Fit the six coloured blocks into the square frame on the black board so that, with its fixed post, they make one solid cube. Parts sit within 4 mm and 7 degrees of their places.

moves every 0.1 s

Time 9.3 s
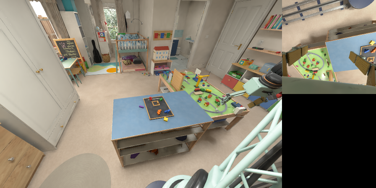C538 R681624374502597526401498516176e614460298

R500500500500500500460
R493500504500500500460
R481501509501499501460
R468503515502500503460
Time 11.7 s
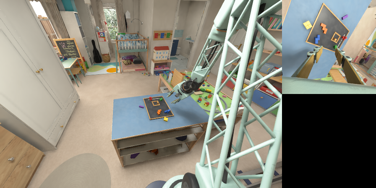C538 R579651423484585550451449571060e580469338

R454516523499508504500
R453518523499507504500
R454517522500506503500
R455517522500505502500
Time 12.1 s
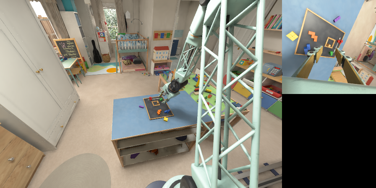C538 R557659433486586549462449577060e566475349

R457516520500503502500
R463514517
R470512515501500502500
R478509511
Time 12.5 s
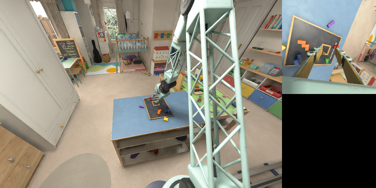C538 R542665440485586549465449579060e555481357

R486506508501499501500
R492503503
R497502501
hold
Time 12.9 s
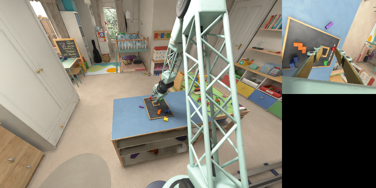C538 R539666442485586549464449578060e552483359

hold
R501500499500498500494
R504500493499494498500
R508500487499490495500
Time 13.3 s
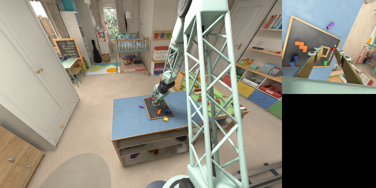C538 R540666440484586548459450576054e553482359

R510500483499483491500
R510501482499477488500
R511502483499473486500
R510502484499472486500
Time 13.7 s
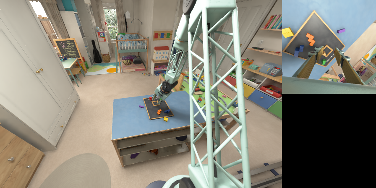C538 R545666433484589542428460556054e556480356

R509502485499471486500
R508502485500471486500
R508502485500471486500
R508503486499472486500
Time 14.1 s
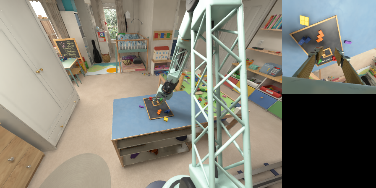C538 R548667427486592536404478519054e558479354

R508503486499472486500
R507503486499471486500
R507503486499471487500
R507503487499471487500
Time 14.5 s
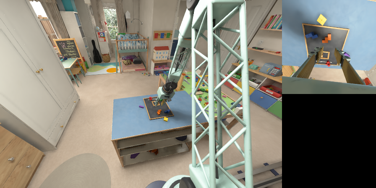C538 R552668421490595530403497477054e558478353

R507504487499471487500
R507504487499471487500
R507504487499471487500
R506504488499471487500
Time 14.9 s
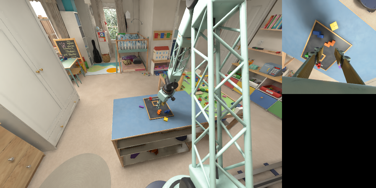C538 R554668417495596527419512442054e557477352

R506505488499471487500
R507505487499471488500
R507505487498471488500
R507505487498471488500
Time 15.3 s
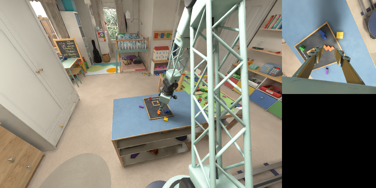C538 R557669412501597525454522414054e555476352

R506506488498470488500
R507507488498470489500
R507507487498470489500
R507507487498471489500
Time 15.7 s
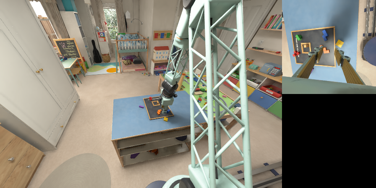C538 R560672407506597524506524403054e554477352

R506507488498471489500
R507508489498470490500
R507508488497470490500
R508508489497470491500
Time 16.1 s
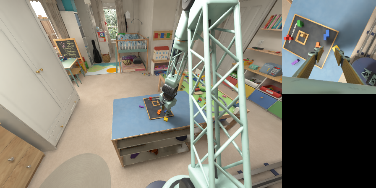C538 R563674403509596525546518413054e554478354

R507509489497470491500
R508511489497470491500
R506513490497471492500
R506515491497473493500
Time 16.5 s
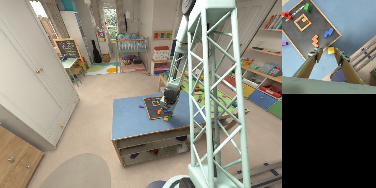C538 R566679398510596525583506445054e556481357

R506517494497478495500
R505518497498483496500
R504517499498491498500
R502513501
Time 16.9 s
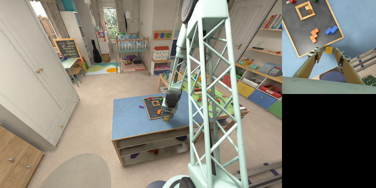C538 R568686397509597524593500464054e559487363

R501507501
R500502501500500500500
hold
hold
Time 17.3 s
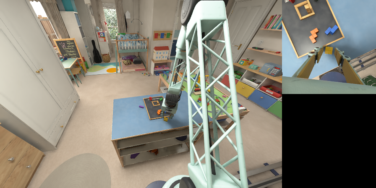C538 R568687398509597524593500464054e559488364

R500506501
R501512502
R501514503
R501511502
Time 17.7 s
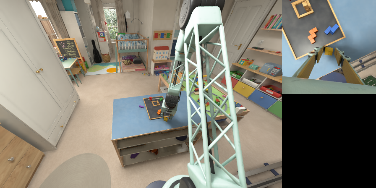C538 R568692398509597524593500464054e560492368

R501506502
R501505502
hold
R500501500
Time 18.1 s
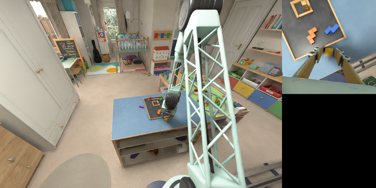C538 R568693399509597524593500464054e560494370

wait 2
R500500500500500500460
R500500500500500500460
R500500500500500500460
R500500500500500500460
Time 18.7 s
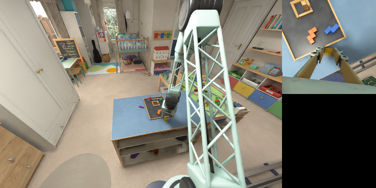C538 R568693399509597524593500464042e560494370

R500500500500500500463
hold
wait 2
R500488500
R499476501
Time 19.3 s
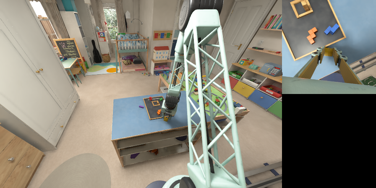C538 R568693399509597524593500464037e560493368

R497467509501497500500
R494467522503494500500
R490471536503491500500
R488476545502489501500
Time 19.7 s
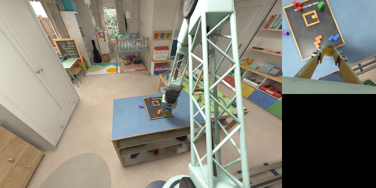C538 R566678407507596528596501471037e558482359

R486484551501488501500
R486487552502488501500
R485490554502487500500
R485493554501486499500
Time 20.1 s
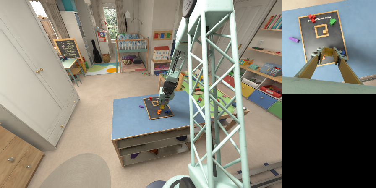C538 R561674428501596529599502489037e558483359

R484495555501486499500
R482498555501487499500
R483504551501487499500
R484508547501488500500
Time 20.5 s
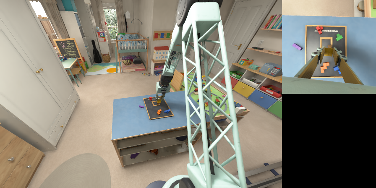C538 R554673450498597526600500509037e555490367

R489512536501491500500
R492516526501493500500
R495516514
R498513505501499501500
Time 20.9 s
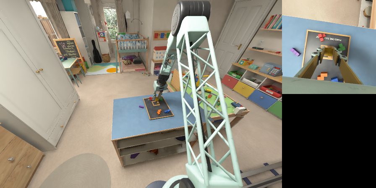C538 R551679461496597525598500519037e554499374

R500507500
hold
R500501500500500500500
R500500500
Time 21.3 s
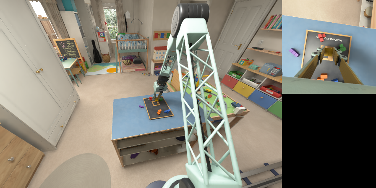C538 R551681462495597525598500519037e554500375

hold
hold
R500502500
R501505500
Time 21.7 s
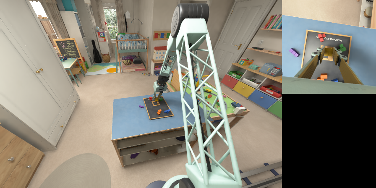C538 R551681462495597525598500519037e554500375

R501506500
R500505500
R500505500
R500505500
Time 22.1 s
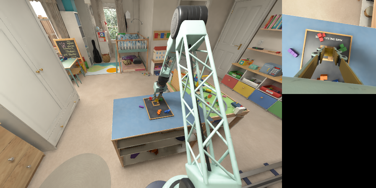C538 R551683462495597525598500519037e554502377

R500505500
R500505499
R500505500
R500505500
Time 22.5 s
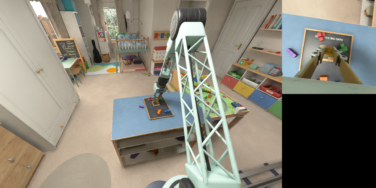C538 R551685462495597525598500519037e554504378

R500505500
R500505500
R500505499
R501505499
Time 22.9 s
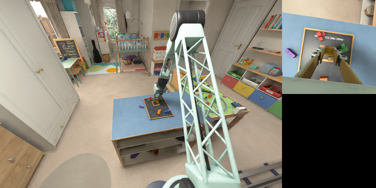C538 R551687462495597525598500519037e555505379

R501505499
R501505499
R500505499
R500505500
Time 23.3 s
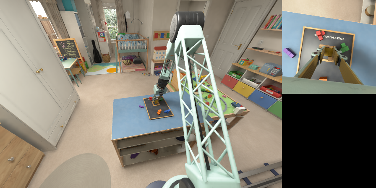C538 R551690461495597525598500519037e555506380

R500505500
R500504500
R500503500
hold
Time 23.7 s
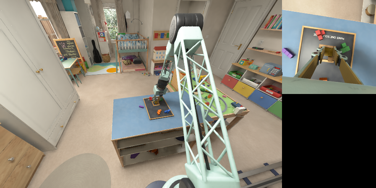C538 R551691461495597525598500519037e555507381

hold
R500501500500500499515
hold
R500501500500500500500
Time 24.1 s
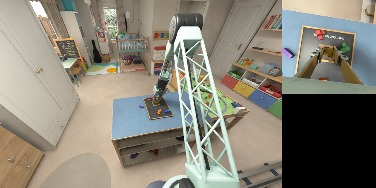C538 R551692461496597525598499519049e554507381

hold
hold
hold
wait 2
R500489498
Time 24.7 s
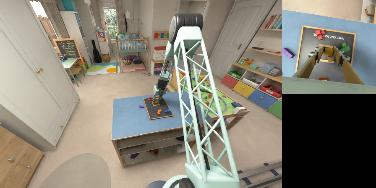C538 R551692461495597525598500519052e555508381

R501478495
R499468493501502501500
R496470494503506502500
R490477499506512503500
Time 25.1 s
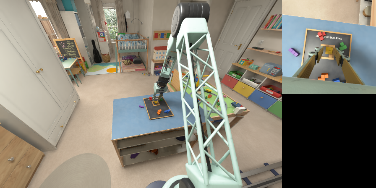C538 R551681459495596528599501515052e554499374

R484485504509517504500
R483493505508516503500
R489496503506511502500
R494497503504508500500
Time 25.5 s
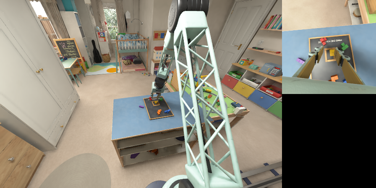C538 R545676460498592539600504494052e549495371

R494499504503507500500
R493498503503507499500
R493499503502508499500
R492499503503508499500
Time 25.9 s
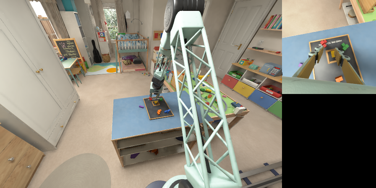C538 R542675462503590543599505484052e544495370

R489499505505512498500
R485499508506516497500
R482500509507519496500
R482502509507521494500
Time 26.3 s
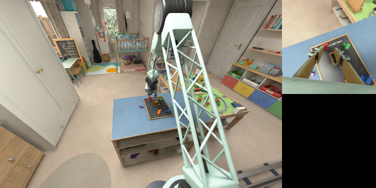C538 R538675464513587547594504467052e533497371

R482503510506522493500
R482505511505523493500
R484507512504524494500
R487510512503522496500
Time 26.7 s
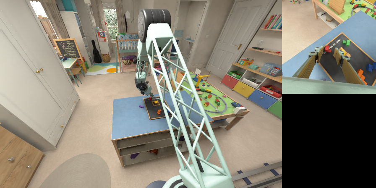C538 R530677469537581545576501435052e516506374

R491513511502518497500
R498512508502511498500
R502510506
R504505503
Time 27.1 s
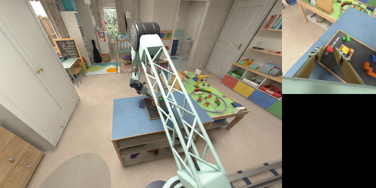C538 R528682472547580538563499423052e509516379

hold
hold
R499500500500500500500
hold
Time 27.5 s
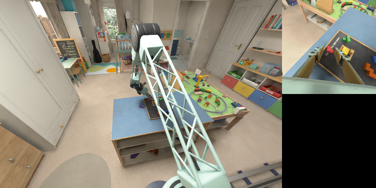C538 R529682473547579539564500423052e509516379

hold
R503504503500500500482
R505508505
R506511506
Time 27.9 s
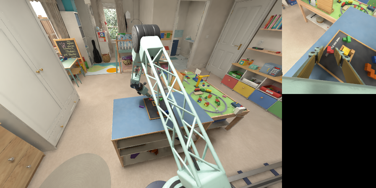C538 R529683474547579538563500423052e510518381

R505510504
R504508503
R504506503
R503504502
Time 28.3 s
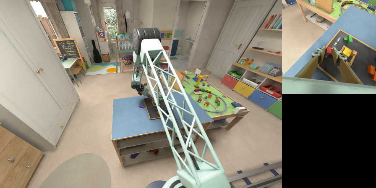C538 R531687475547579538563499423034e511521383

R502504502
hold
hold
hold
R500500500500500500466
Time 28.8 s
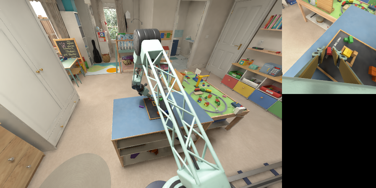C538 R532688476547579538563500423034e511521383

hold
hold
hold
hold
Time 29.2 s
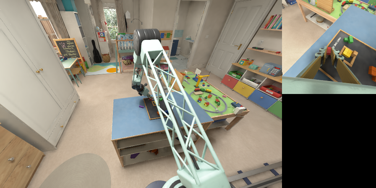C538 R532688476547579538563500423018e511521383

hold
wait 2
R501488499501499500500
R501476498501498499500
R503471494501493497500
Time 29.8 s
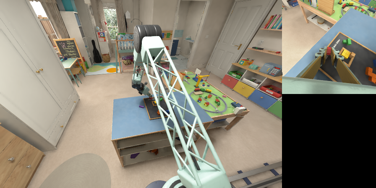C538 R532682476547578541566500425018e511518381

R505476492501488494500
R507482489502485493500
R507485487502483494500
R507489488501483495500
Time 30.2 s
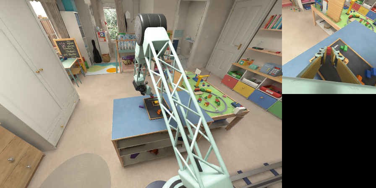C538 R535674471542573553581496442018e514508375

R508492487499483495500
R507493487499483497500
R507494486499482498500
R508495485499482500500
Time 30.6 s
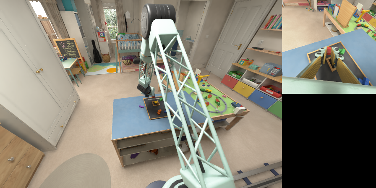C538 R538671465531572563593491465018e521501372

R509497485498482501500
R509498485497482502500
R508498485497483503500
R508500485497483504500
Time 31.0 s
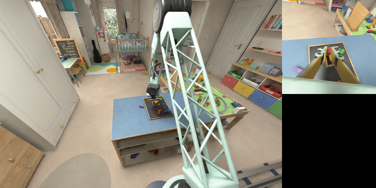C538 R541671459515574566599492486018e533495370

R509502485497483504500
R509504485496484504500
R508506486496485504500
R507509488496487504500
